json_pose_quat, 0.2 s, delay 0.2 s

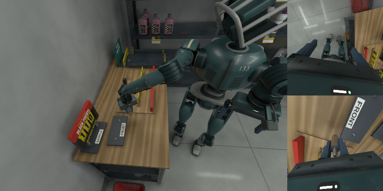R 401 -450 109, 0 0 -100, 84 -54 0, 24. L 409 78 419, 0 0 -100, 0 -100 0, 110. Base. Camera 772 -79 863, -54 -36 -76, -50 87 -5
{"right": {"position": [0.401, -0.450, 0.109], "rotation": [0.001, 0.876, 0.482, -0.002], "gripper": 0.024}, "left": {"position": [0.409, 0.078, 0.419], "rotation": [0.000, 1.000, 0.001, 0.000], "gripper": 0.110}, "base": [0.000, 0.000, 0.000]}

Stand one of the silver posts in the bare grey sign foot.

{"right": {"position": [0.425, -0.478, 0.126], "rotation": [0.001, 0.592, 0.806, -0.002], "gripper": 0.000}, "left": {"position": [0.409, 0.079, 0.419]}}
